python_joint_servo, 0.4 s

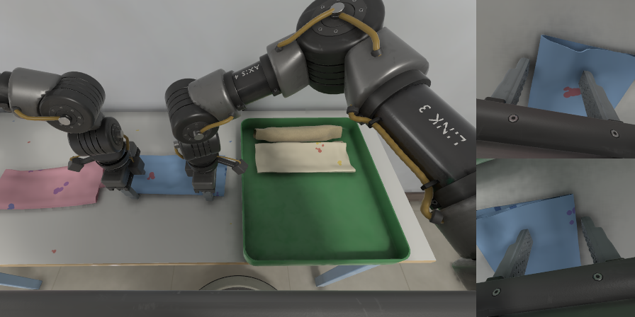R joints 97 -15 -113 93 -66 2 109, 419 75 17, 6 -1 -100, -100 1 -6, 62. L joints 99 40 -120 125 -66 -11 81, 425 274 17, 5 0 -100, 100 -1 5, 63. Torso joints 642. Base. Head 0 55. Camera 122 0 567, 57 0 -82, 0 -100 0
right.servo_j([1.693, -0.261, -1.979, 1.630, -1.149, 0.043, 1.894])
right.gripper.move(0.062)
left.servo_j([1.724, 0.701, -2.092, 2.186, -1.148, -0.194, 1.409])
left.gripper.move(0.063)
torso.move(0.642)
base.move(0.000, 0.000, 0.000)
head.move(0.001, 0.961)

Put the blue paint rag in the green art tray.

right.servo_j([1.690, -0.262, -1.981, 1.626, -1.148, 0.042, 1.891])
left.servo_j([1.717, 0.701, -2.093, 2.182, -1.145, -0.199, 1.405])
